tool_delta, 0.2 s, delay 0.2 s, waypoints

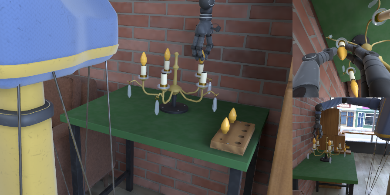R 291 262 1472, 0 100 0, -72 0 -69, 21, tips 0 -22 176, 15 20 177, -15 23 178. Base. Camera 520, 1 32 95, 100 -2 0

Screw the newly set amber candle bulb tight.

R501503500500499593486t500507497i500496499m500493498 B499500500
